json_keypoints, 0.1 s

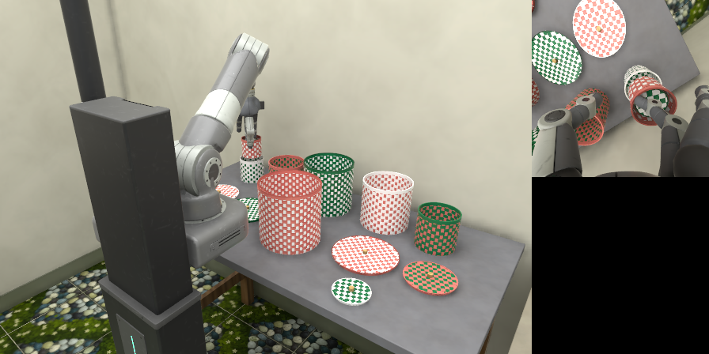R 644 357 200, -3 -1 -100, 67 74 -3, 54, tips 0 -43 176, 30 121 160, 0 35 179, -30 86 179. Base. Camera -487 -698 718, 69 60 -41, 64 -77 -3
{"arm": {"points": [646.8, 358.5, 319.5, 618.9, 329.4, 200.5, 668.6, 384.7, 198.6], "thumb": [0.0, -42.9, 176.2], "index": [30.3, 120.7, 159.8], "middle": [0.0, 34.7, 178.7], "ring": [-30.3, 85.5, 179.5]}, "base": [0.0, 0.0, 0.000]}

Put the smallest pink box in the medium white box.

{"arm": {"points": [644.2, 358.1, 306.3, 621.9, 335.5, 186.9, 661.3, 379.4, 185.8], "thumb": [0.0, -42.2, 175.6], "index": [30.3, 120.7, 159.7], "middle": [0.0, 24.0, 176.6], "ring": [-30.3, 100.0, 173.3]}, "base": [0.0, 0.0, -0.001]}
